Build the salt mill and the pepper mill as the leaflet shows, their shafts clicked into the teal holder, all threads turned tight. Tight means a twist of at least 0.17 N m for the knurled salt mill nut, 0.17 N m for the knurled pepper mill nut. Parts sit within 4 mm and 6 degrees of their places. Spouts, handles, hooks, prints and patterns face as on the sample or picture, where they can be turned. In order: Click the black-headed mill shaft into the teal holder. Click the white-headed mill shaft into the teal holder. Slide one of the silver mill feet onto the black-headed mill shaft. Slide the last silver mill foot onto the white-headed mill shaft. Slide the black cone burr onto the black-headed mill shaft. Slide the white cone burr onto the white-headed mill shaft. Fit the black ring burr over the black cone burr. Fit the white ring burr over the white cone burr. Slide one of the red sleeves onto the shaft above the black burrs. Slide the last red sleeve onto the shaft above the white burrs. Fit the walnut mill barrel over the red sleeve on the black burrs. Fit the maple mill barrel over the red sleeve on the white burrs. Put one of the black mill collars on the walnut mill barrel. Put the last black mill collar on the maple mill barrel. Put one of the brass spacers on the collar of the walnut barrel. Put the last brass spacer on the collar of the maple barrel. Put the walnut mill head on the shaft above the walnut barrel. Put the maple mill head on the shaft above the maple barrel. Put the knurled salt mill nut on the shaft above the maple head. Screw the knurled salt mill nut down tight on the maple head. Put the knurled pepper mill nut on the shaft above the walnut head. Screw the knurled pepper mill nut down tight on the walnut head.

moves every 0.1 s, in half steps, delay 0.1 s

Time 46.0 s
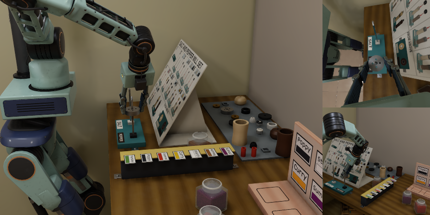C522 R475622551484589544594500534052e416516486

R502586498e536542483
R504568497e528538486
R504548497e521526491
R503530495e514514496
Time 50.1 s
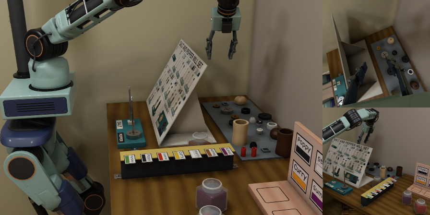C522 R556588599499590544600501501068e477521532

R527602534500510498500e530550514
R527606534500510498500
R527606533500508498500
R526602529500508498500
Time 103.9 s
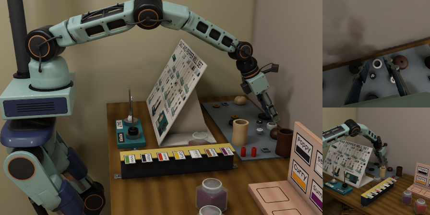C522 R601639575549587507514500401052e490539551

R502538500
R502528500
R500516500
R498506500
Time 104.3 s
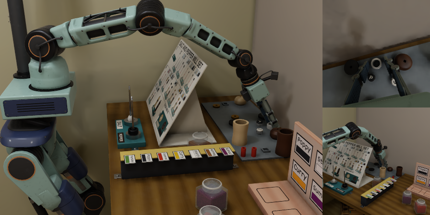C522 R601646575548587507514500401052e491544551

hold
R500500500500500500478
R500500500
hold
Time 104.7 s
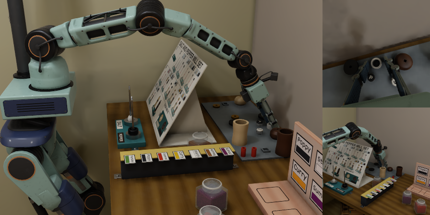C522 R601646575549587507514500401049e491544551

hold
hold
hold
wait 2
R500474500
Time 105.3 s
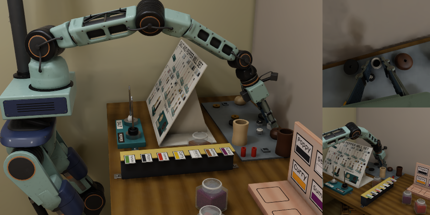C522 R601646575549587507514500401036e491544551

R500448500500498500500
R494420501500490500500
R488406502500480500500
R476398501498470502500
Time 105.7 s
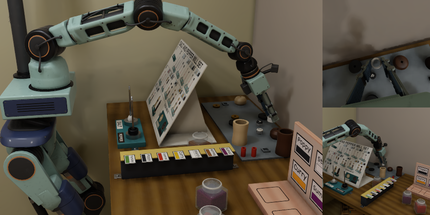C522 R601636575549587508517500402036e489538549

R464398503500464502500
R454408507500464502500
R448414505500464500500e461456443
R444420506500462502500
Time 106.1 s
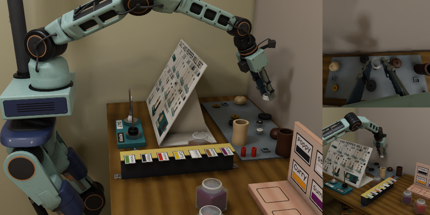C522 R594615576545587519540499408036e482525539

R442424504500460502500
R442428506500460502500
R443434508500462502500
R440438507500462502500
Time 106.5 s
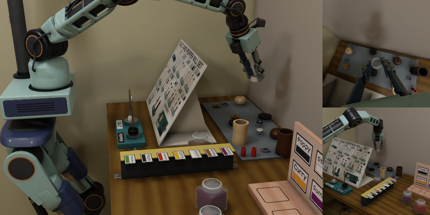C522 R582598577538587530564499423036e473518529

R438438507500462502500
R436442505502462502500
R436448505502460502500
R432454506500460502500e476494471
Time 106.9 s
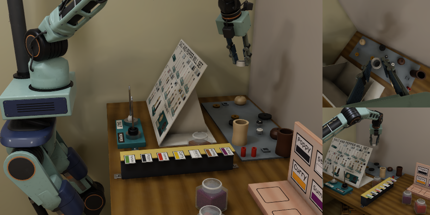C522 R569584578528587539582499443036e466513522

R430458506500462502500e476494473
R426464505500462502500e474492475
R424470503500462502500e475492477
R422478503500462502500e475494477
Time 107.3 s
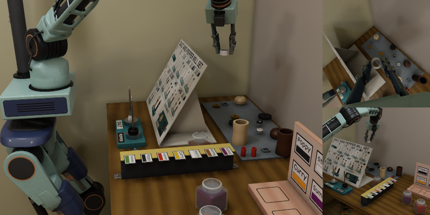C522 R554575579516587546595499469036e460510517

R418486504500462502500e475494477
R416492504500462502500e476498475
R416498504500462502500
R415506502500460502500
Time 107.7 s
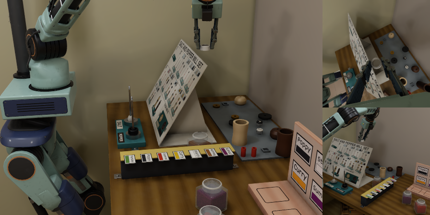C522 R536571580503588548600499496036e453509511

R415512502500460502500
R417516502501462504500
R415522500501462504500
R415528500500462502500
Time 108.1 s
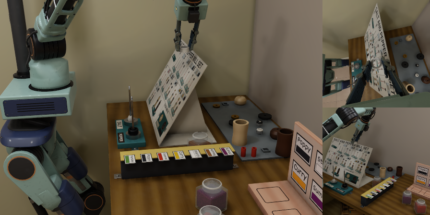C522 R518573580489588547597499525036e448509507

R413530500500462500500
R413532500498464502500e487514478
R411536499498462502500
R409540499500462502500
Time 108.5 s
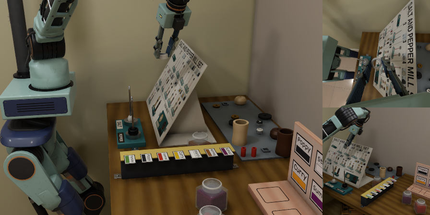C522 R499579581477588542586499550036e444511502

R405542500500462502500
R411548499500466502500
R419554499500468502500
R447556499500476502500
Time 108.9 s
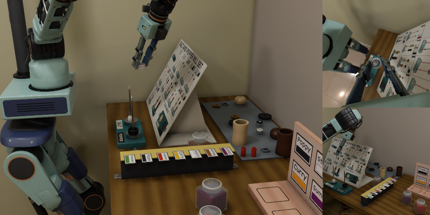C522 R477590581465588533567499574036e441515496

R476552499498486500500
R494532499498494500500
hold
hold
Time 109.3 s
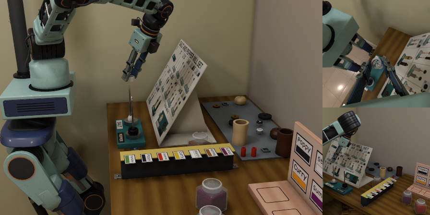C522 R472599581461588528560500580036e443517496

hold
R500522500504500499500
R498546498506500501500
R498572498
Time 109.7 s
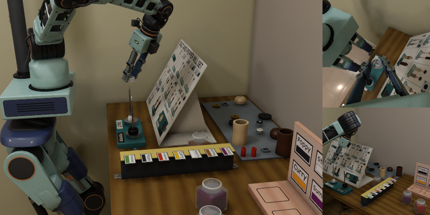C522 R472601581462588529560500580036e443518495

R502588500
R502598500e534544495
R502596498e532546495
R500584498e528540498
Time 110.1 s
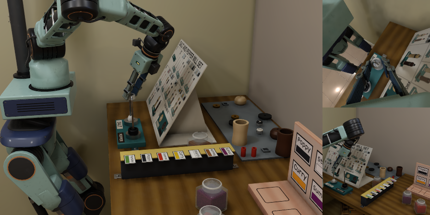C522 R471619580460586531560499580036e450527493

R500572500
R500552500
R502534498
R502522498
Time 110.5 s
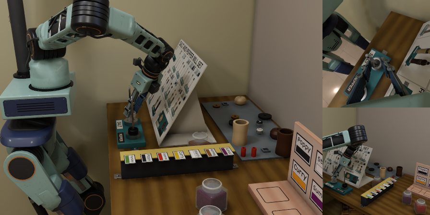C522 R471635580460586531560499580036e455535493

R502516500
hold
hold
R502502498500500498513
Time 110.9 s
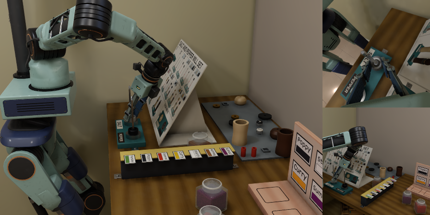C522 R471638580460587531560499580036e457536494

hold
R502502500
hold
R500496500
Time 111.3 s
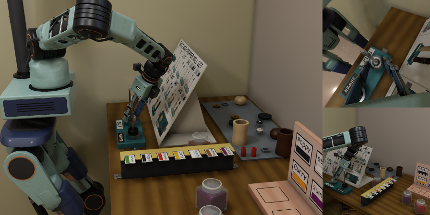C522 R472639580461587531560498580049e456536494

R498474500
R498450500
R498424500
R498406502e467460499
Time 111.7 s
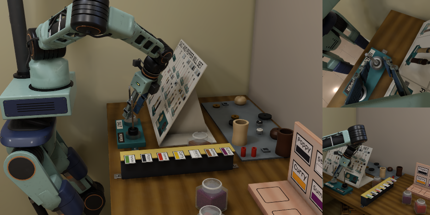C522 R471633580461587531560498580049e454533493

R498396502
R502394500500502502481
R515398494500510502500
R533406487500520500500
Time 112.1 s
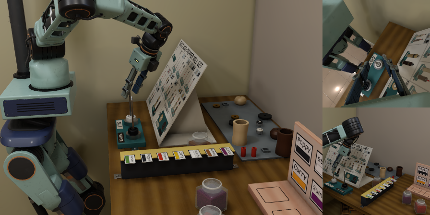C522 R472611580462587531560498580047e446523494

R555416478498526498500
R570430470498530500500
R582440466498532500500
R586444463498534498500
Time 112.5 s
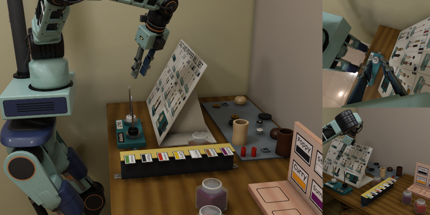C522 R482593576469588536574499568030e438515495

R586446465497534496500
R586446463495536497500e502486514
R586448463496536499500
R586450463496538499500
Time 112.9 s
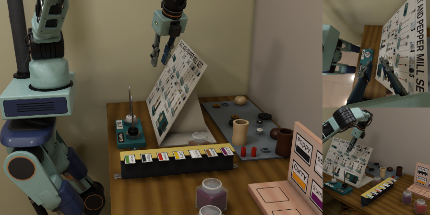C522 R503580567482590541590499544030e439511498

R584456464495538497500
R582462464495536497500
R585468459494536499500
R585476458494538499500
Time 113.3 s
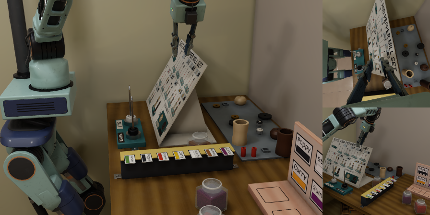C522 R519572559492591542598499521030e441508502

R585490456496538499500
R584502454495538497500
R582518452496536499500
R576530453494536499500e535524505
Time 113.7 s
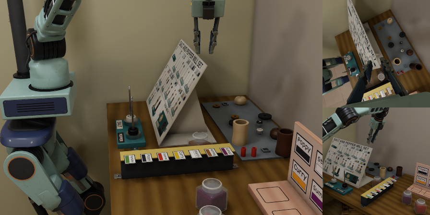C522 R537569549503592539600499493030e449509507

R570546452494538499500
R564560452496538499500
R556570454496538501500
R550580454494538501500
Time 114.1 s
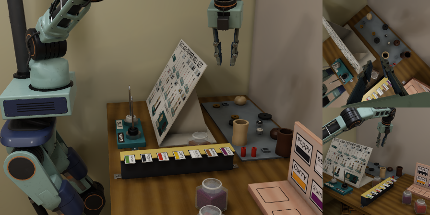C522 R553578539513593534594499466030e456515508

R546586457494538501500
R543588460496536501500
R543592460496536501500
R539594462496534501500e528542498
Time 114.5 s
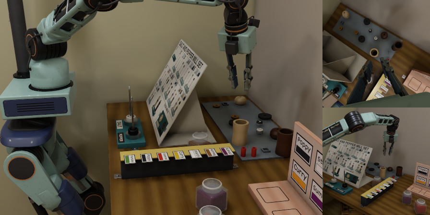C522 R563596530519595526581500441030e462521508

R536600467496534503500e530548500
R532602471496534503500
R525600476496530501500
R516596484498526500500
